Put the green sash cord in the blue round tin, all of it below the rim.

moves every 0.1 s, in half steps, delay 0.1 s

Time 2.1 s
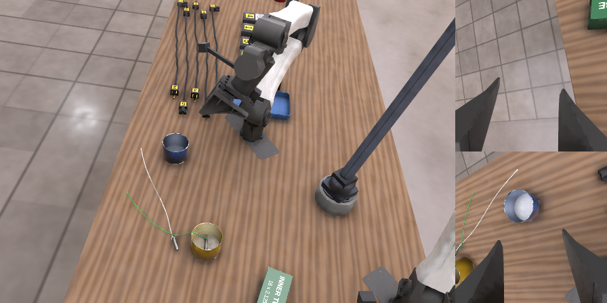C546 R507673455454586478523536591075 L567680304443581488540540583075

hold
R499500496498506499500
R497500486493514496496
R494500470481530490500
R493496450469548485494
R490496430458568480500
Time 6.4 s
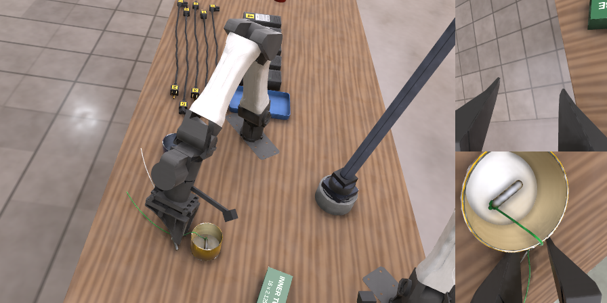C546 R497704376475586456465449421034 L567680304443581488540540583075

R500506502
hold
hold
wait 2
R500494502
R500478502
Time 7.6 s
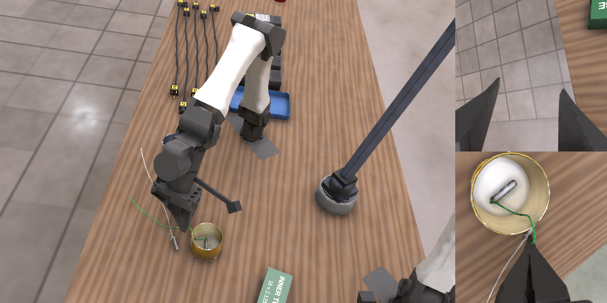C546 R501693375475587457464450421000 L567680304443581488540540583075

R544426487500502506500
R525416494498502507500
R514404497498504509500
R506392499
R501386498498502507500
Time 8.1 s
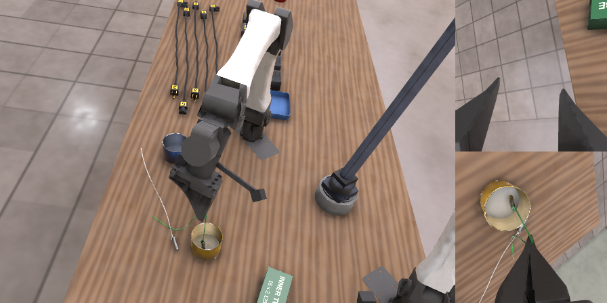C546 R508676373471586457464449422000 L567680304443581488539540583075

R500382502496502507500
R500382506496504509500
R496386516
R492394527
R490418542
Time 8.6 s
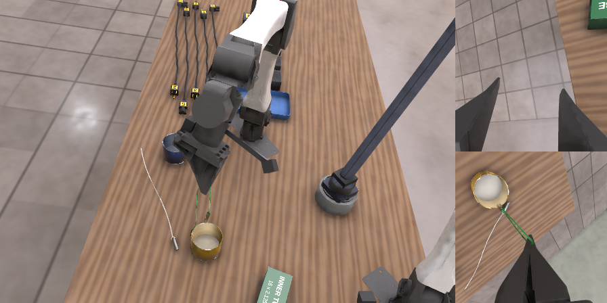C546 R508652375466583456465446423000 L567680304443581488540540583075

R486446557500502502500
R477474578
R471484596
R467490614
R465494622
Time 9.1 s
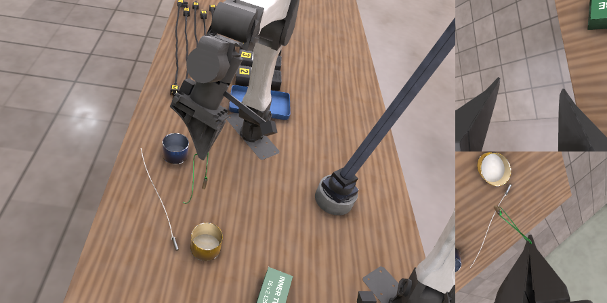C546 R503643390465583457465446423000 L567680304443581488539540583075

R466498624
R466500626
R469500628
R470498625
R473498619
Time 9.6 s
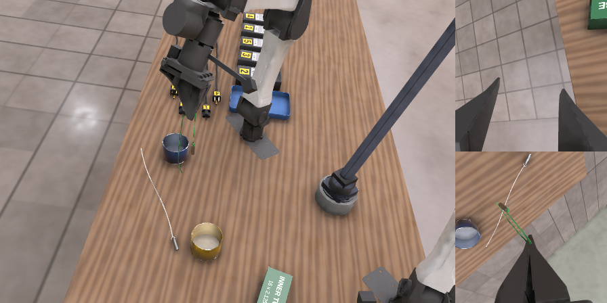C546 R495643417464583457465446423000 L567680304443581488540540583075

R474500610
R477502597
R482500581
R487500563
R491498546
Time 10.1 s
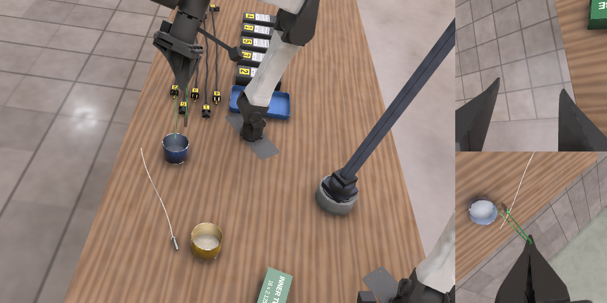C546 R489643439465583457466446423000 L567680304443581488540540583075

R494498526
hold
R497498505
hold
hold
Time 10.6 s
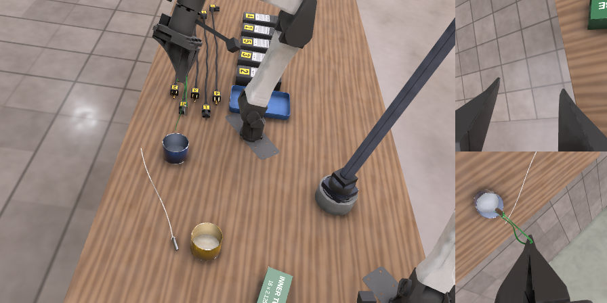C546 R488643443465583457465446424000 L567680304443581488539540583075

hold
hold
hold
hold
hold
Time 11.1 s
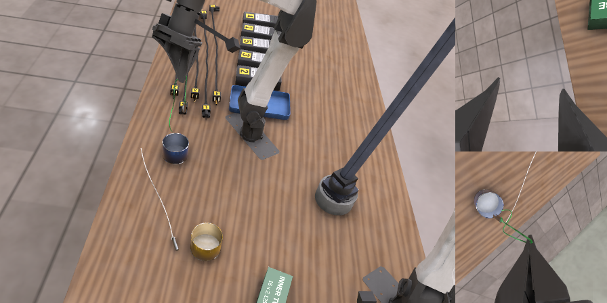C546 R488643443465583457465446424000 L567680304443581488540540583075

hold
hold
hold
hold
hold
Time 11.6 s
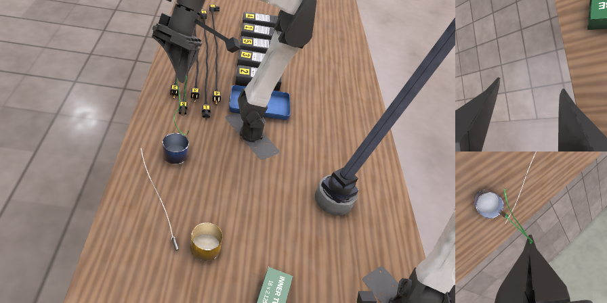C546 R488643443465583457465446424000 L567680304443581488540540583075

hold
hold
hold
hold
hold
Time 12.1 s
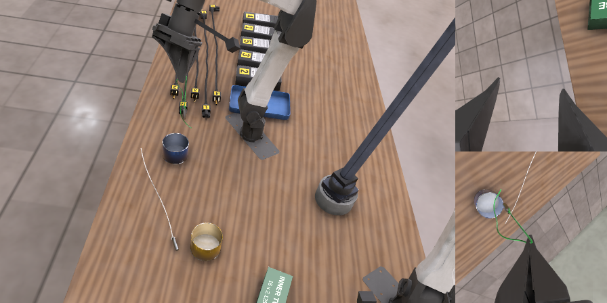C546 R488643443465583457465446424000 L567680304443581488539540583075

hold
hold
hold
hold
hold
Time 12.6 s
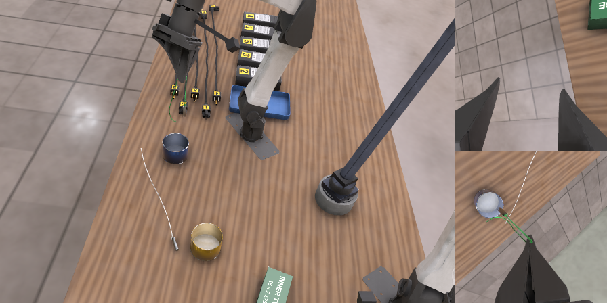C546 R488643443465583457465446424000 L567680304443581488539540583075

hold
hold
hold
hold
hold
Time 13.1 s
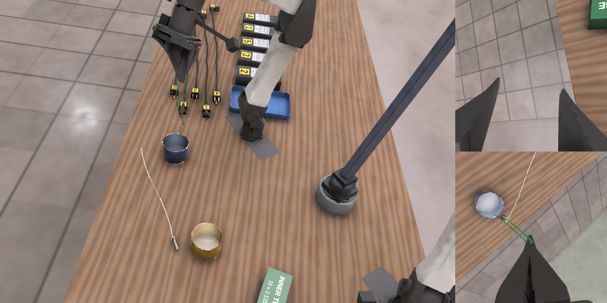C546 R488643443465583457465446424000 L567680304443581488539540583075

hold
hold
hold
hold
hold
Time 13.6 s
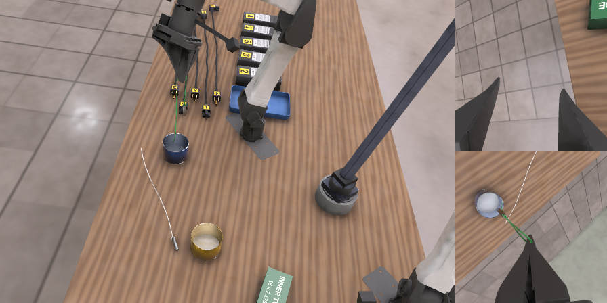C546 R488643443465583457465446424000 L567680304443581488539540583075

hold
hold
hold
hold
hold
